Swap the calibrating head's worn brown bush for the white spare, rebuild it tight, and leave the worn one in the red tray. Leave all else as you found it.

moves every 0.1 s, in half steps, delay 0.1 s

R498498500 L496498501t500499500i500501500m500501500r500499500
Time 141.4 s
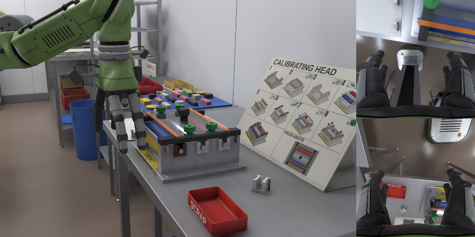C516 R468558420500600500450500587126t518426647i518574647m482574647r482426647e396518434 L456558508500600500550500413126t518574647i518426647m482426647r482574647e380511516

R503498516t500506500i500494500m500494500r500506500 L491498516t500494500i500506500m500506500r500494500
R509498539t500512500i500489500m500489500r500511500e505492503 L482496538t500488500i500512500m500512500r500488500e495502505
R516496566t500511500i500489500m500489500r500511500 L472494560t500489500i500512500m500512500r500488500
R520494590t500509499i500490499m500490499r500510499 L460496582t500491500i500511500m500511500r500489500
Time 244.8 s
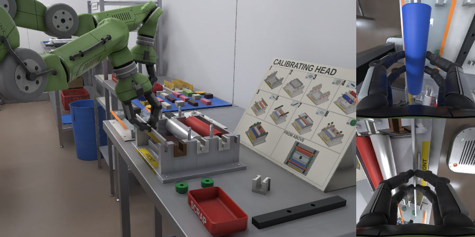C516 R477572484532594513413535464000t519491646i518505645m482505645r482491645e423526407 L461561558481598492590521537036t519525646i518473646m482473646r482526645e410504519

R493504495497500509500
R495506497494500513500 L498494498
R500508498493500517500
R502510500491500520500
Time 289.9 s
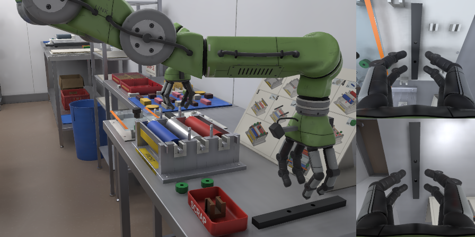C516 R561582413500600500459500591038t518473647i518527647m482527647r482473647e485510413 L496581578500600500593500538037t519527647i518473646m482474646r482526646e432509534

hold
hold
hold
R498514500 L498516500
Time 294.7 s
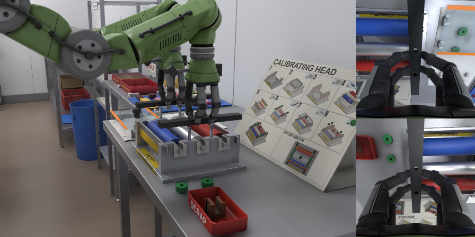C516 R512563468500600500462501593017t519485646i518518646m482517646r482484646e449519428 L492563519500600500462500592017t519516645i518482646m482483646r482516645e418519508

hold
R496502499 L494504501500502500500
R495506497500498500500 L490508500
R495508497 L492508499500502500500
R498508498 L496508499
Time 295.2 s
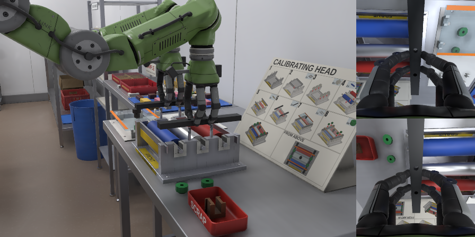C516 R512564468500600500462500592017t519485646i518518646m482517646r482484646e449519427 L491564519499600500463500593017t519516645i518482646m482483646r482516645e417520508

R498508498 L498508498
R498506498 L498506500
L498502500
R498500500
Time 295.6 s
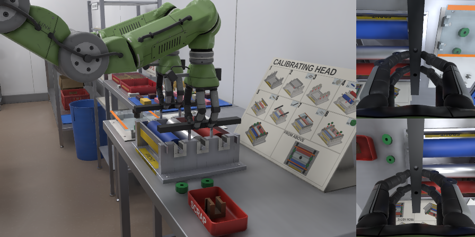C516 R512566468500600500461500592017t519485646i518518646m482517646r482484646e448520427 L491566519499600500463500593017t519516645i518482646m482483646r482516645e417521508

hold
L498498498
R498500498 L498502498
R498514498 L498516500
R498530498 L498530500
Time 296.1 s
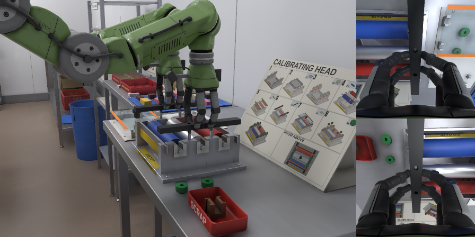C516 R512566468500600500461500592017t519485646i518518646m482517646r482484646e448520427 L491566519499600500463500593017t519516645i518482646m482483646r482516645e416521508

R498530500 L498530500
R496522499 L498520498
R496514499 L498512498r500465480
R498508498 L498506498
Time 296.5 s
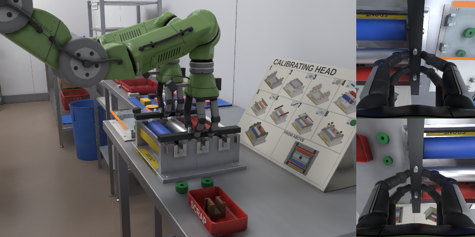C516 R512572468500600499461500592017t519485646i518518646m482517646r482484646e448523427 L491573519499600500463500593017t519516645i518482646m482483646r482516645e416523508

hold
L498500500
hold
hold
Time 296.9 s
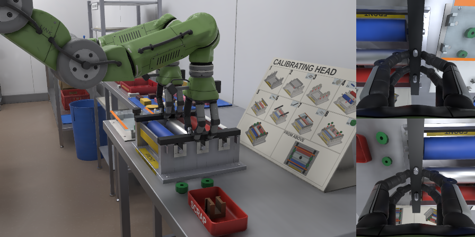C516 R512573468500600500461500592017t519485646i518518646m482517646r482484646e448523427 L491574519499600500463500593017t519516645i518482646m482483646r482516645e416524508

Rt500520491i500469485m500470485r500528486 Lt500481491i500530486m500529486r500473487
R498498500500498500500t500507497i500489496m500489496r500510496 L498498500t500493498i500511497m500511497r500490497
R498498500500500500500t500499500i500501500m500501500r500499500 Lt500501500i500499500m500499500r500501500
Rt500499500 Lt500501500i500499500
Rt500499500i500502500m500502500r500499500 Lt500501500i500499500m500499500r500501500
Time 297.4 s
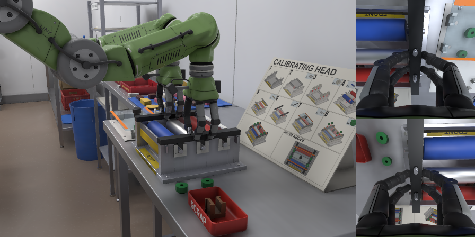C516 R512573468500600500461500592021t519483646i518519646m482519646r482482646e448523427 L491573519499600500463500593021t519518646i518481646m482481646r482518646e416523508

Rt500499500i500502500m500502500r500499500 Lt500502500i500499500m500499500r500501500
Rt500494500i500505500m500505500r500495500 Lt500506500i500495500m500495500r500506500
Rt500491500i500507500m500507500r500491500 Lt500508500i500492500m500492500r500509500
Rt500493500i500505500r500493500 Li500494500m500494500r500507500
Rm500503500 L498498498i500497500
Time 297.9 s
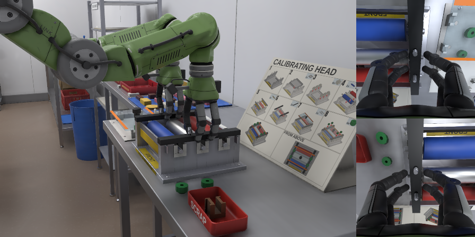C516 R512573468500600500461500592034t519475646i518525646m482525646r482476646e448523427 L491574519499600500463500593034t519525646i518475646m482475646r482525646e416523508

R498492498t500503500i500497500m500497500r500503500 L498492498t500502500i500499500
R498464498t500505500i500495500m500495500r500505500 L498464498
R497438496 L494438503
R491438481t500505500i500495500m500496500r500505500 L483434521
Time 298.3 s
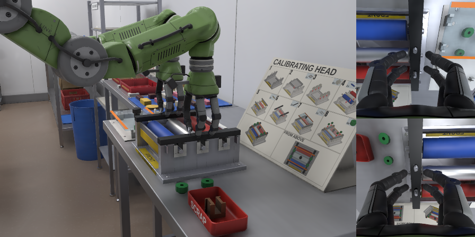C516 R512568468500600500461500592030t519477646i518523646m482523646r482477646e448522427 L491568519500600500463500593039t519527646i518473646m482473646r482527646e416523508

R483452460t500502499i500496499m500496499r500504499 L470448546
R472472432t500511496i500484494m500484494r500516494 L454472575
R464488413t500501500i500498500m500498500r500502500 L442494596
R466500411t500508498i500489497m500489497r500511497 L437512605
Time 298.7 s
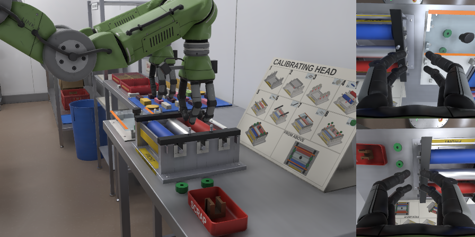C516 R508560457501600500461500592012t519485644i518513644m482514644r482487644e444519422 L483560532500600500463500593039t519528646i518473646m482473646r482527646e413518510

R469512418t500496502i500507503m500506503r500493503 L437522605502498500500
R474536435498502502500e459510475 L441530602
R482558454e467516484 L444534595
R491578473i500503501 L455528577
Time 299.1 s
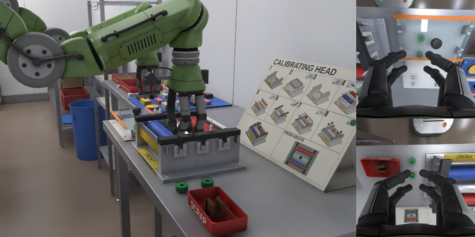C516 R502565441500600500462500593019t519482646i518517646m482517646r482483646e433520415 L470565554500600500463501593039t519528646i518473646m482473646r482527646e407520514

R496586487 L467520555
R497570494 L481510530
R495550497 L490504512
R497528496
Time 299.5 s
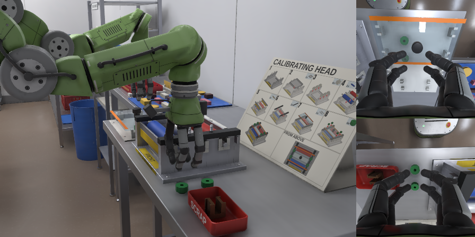C516 R501581439499600500462500593021t519482646i518519646m482518646r482481646e429526413 L464569565500600500463500593039t519528646i518473646m482473646r482527646e405522517

R497512496
R498504498
hold
hold
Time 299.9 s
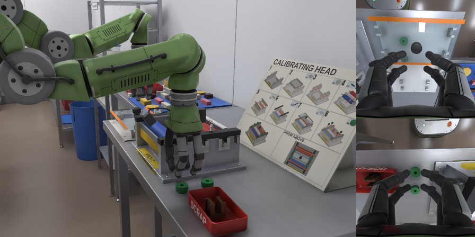C516 R501584438500600500462500593021t519482646i518519646m482518646r482481646e428527413 L464569565500600500463500593039t519528646i518473646m482473646r482527646e405522517

hold
hold
L498526500
L498554502498500500500
L498554502
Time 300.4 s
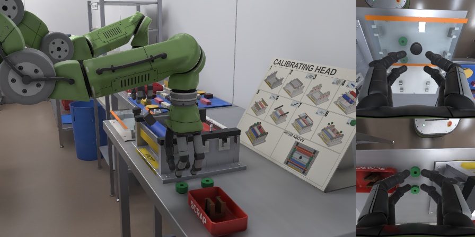C516 R501584438500600500462500593021t519482646i518519646m482518646r482481646e428527413 L464573565500600500463500593039t519528646i518473646m482473646r482527646e405523517

L498540502t500498500i500503500m500502500r500498500e495508497
L498524498t500496500i500505500m500504500r500496500e495502495
L497512496t500496500m500504500
Lt500496500i500505500m500504500r500496500
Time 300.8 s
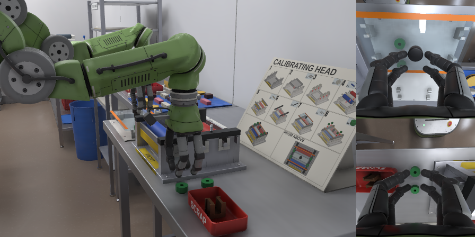C516 R501584438500600500462500593021t519482646i518519646m482518646r482481646e428527413 L464581565500600499462501593033t519525646i518476646m482475646r482525646e405525517

Lt500496500i500505500m500504500r500496500
L498498500t500496500i500505500m500504500
Lt500501500i500499500m500504500r500496500
Lm500504501r500496501
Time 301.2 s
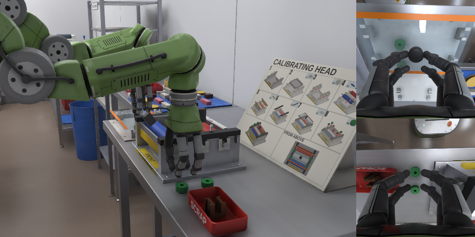C516 R501584438500600500462500593021t519482646i518519646m482518646r482481646e428527413 L464581565500600499463500593028t519522647i518478647m482480646r482520646e404526517

Lm500504501
Lm500505500r500496500
Li500501500m500506500r500494500
Lm500506500
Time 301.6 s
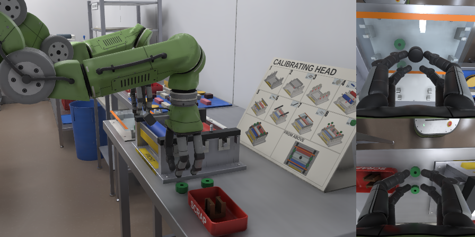C516 R501584438500600500462500593021t519482646i518519646m482518646r482481646e428527413 L464581565500600499462500593031t519524647i518477647m482485647r482516647e404526517

Lm500506500r500495500
Lm500506500r500494500
Lm500506500r500494500
Lm500505500r500494500
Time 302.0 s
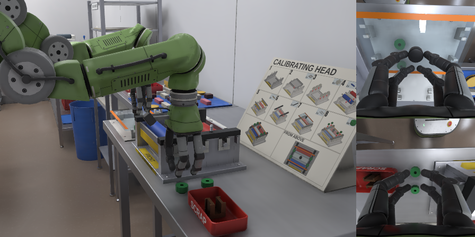C516 R501584438500600500462500593021t519482646i518519646m482518646r482481646e428527413 L464581565500600499462500593031t519524646i518477647m482492647r482510647e404526517

Lt500494498i500509497m500509496r500492496
Lt500481493i500527488m500525484r500476485
Lt500471487i500541477m500538471r500463472
Lt500469484i500544473m500540467r500460468
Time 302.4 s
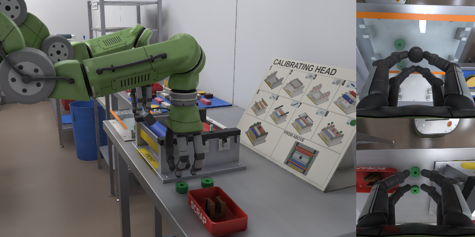C516 R501584438500600500462500593021t519482646i518519646m482518646r482481646e428527413 L464582565500600499462500593024t519520646i518480646m482496646r482506645e404526517

Lt500469484i500544473m500540467r500460468
Lr500460469
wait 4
L500496498
hold
hold
L498490498
L498480498
L500474498
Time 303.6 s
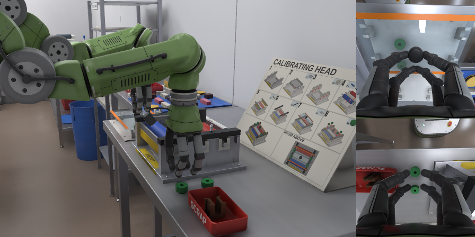C516 R501584438500600500462500593021t519482646i518519646m482518646r482481646e428527413 L464581565500600499463500593024t519520645i518480646m482496645r482505645e404526517

L500466498
L498444500
L500422498
L503406491500500500500
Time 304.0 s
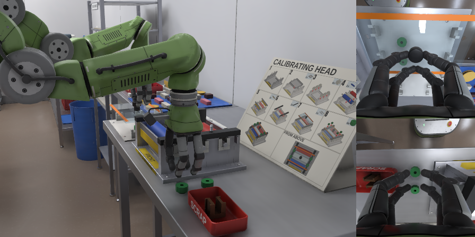C516 R501584438500600500462500593021t519482646i518519646m482518646r482481646e428527413 L464573565500600500463500593024t519520645i518480646m482496645r482505645e405523517

L509406480
L526434453
L544468425e513474483
L555488407e519486478
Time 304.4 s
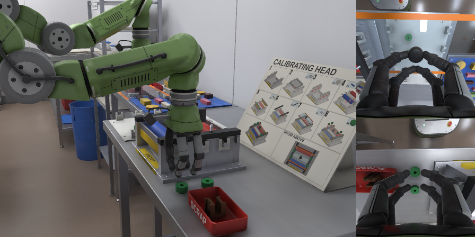C516 R501584438500600500462500593021t519482646i518519646m482518646r482481646e428527413 L467555560501600500462500593024t519520645i518480646m482496645r482505645e407516517

L558494400e523498480
L557498398e527500479
L558496400e531492480
L558496400e535492480
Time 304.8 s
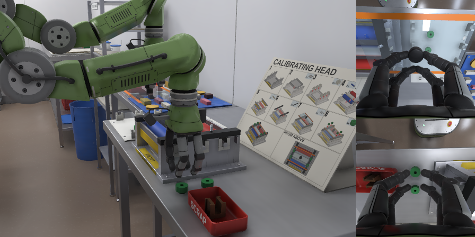C516 R501584438500600500462500593021t519482646i518519646m482518646r482481646e428527413 L480554539500600500463500593024t519520645i518480646m482496645r482505645e411514512

L557496398e539494479
L557496398e543494476
L558496400
L556496403
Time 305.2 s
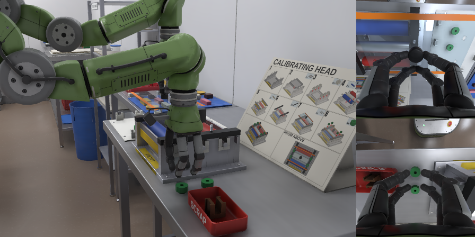C516 R501584438500600500462500593021t519482646i518519646m482518646r482481646e428527413 L493554517499600500463499593024t519520645i518480646m482496645r482505645e419513507

L553496409
L540504430
L525508455
L512506478
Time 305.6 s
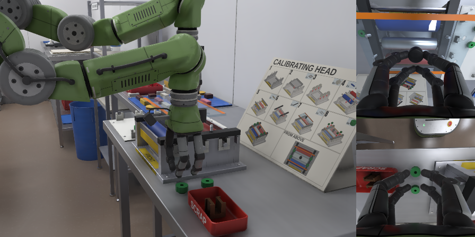C516 R501584438500600500462500593021t519482646i518519646m482518646r482481646e428528413 L504555498499600500462499593024t519520645i518480646m482496645r482505645e430512501

L503502491
hold
L498498500
hold
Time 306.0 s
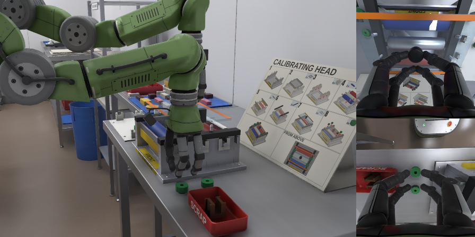C516 R501584438500600500462500593021t519482646i518519646m482518646r482481646e428528413 L506556495500600500463500593024t519520645i518480646m482496645r482505645e431512500

hold
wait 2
L496496501
L494496503
hold
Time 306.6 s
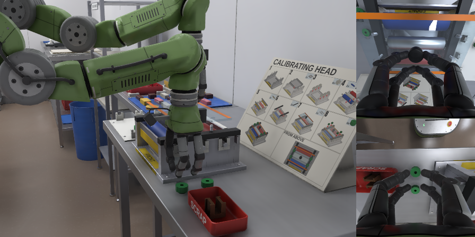C516 R501584438500600500462500593021t519482646i518519646m482518646r482481646e428528413 L506556495500600500463500593024t519520645i518480646m482496645r482505645e431512500

hold
hold
L498506498
L495514497t499469484i501544474
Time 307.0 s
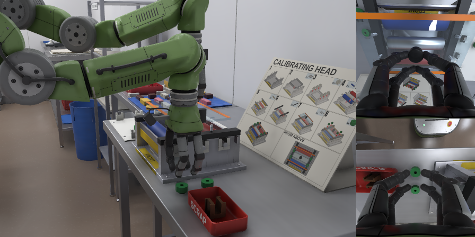C516 R501584438500600500462500593021t519482646i518519646m482518646r482481646e428528413 L506556495500600500462500593024t519520645i518480646m482496645r482505645e431512500

L496512499502500500500
L496508501
L498506500
L498506500
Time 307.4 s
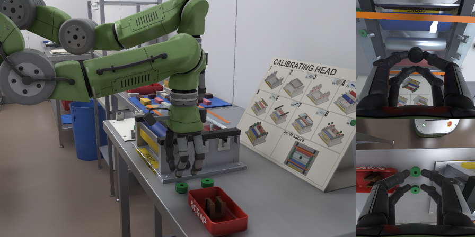C516 R501584438500600500462500593021t519482646i518519646m482518646r482481646e428528413 L506559495500600501463499593024t518520645i518480646m482496645r482505645e431514500

hold
L496500501
Lt500470484i501545473
hold
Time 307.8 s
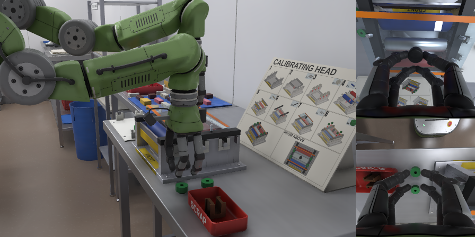C516 R501584438500600500462500593021t519482646i518519646m482518646r482481646e428528413 L506561495500600501463499593024t518519645i518480646m482496645r482505645e431515500

hold
L496510501496498499500
L496522501493498497500
L496520503493498497500i501546472
L494518503
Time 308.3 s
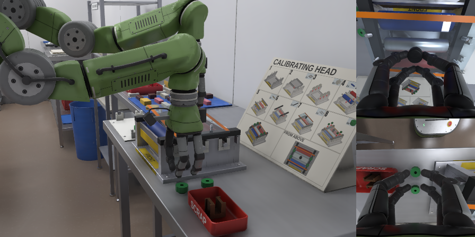C516 R501584438500600500462500593021t519482646i518519646m482518646r482481646e428528413 L506562495501600499462502592023t518518644i518479647m482496645r482505645e430516501

Lt500473487i501546472
L496518501
Lt501472486i500546471
hold
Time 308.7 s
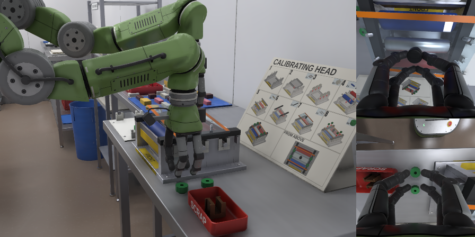C516 R501584438500600500462500593021t519482646i518519646m482518646r482481646e428528413 L506562495502600497461503592023t518518644i518478647m482496645r482505645e430516501

L494518501498498500500
L494518503491496497500
L493520505487496494500
L492520503491498494500
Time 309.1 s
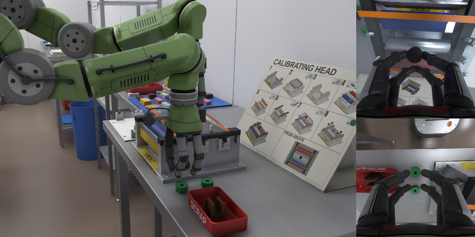C516 R501584438500600500462500593021t519482646i518519646m482518646r482481646e428528413 L506562495503600493460507591023t519517644i518478647m482496645r482505645e430516502

L494518501495498497500
hold
hold
L496510499493498497500
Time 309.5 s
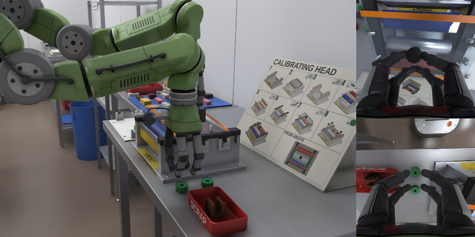C516 R501584438500600500462500593021t519482646i518519646m482518646r482481646e428528413 L506562496505599490460511591023t519516643i518477647m482496645r482505645e428518503

L496506499489496496500
L498504500
L498506500496498499500
L498506500t500475488i500549470
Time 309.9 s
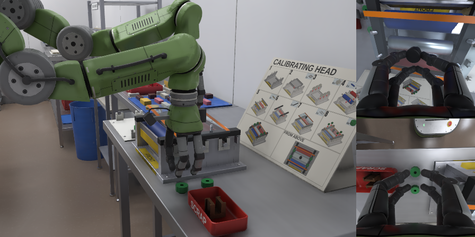C516 R501584438500600500462500593021t519482646i518519646m482518646r482481646e428528413 L506562496506599486459515590023t519515643i518476648m482496645r482505645e427519504

L496504503
L494504503
hold
L492506501
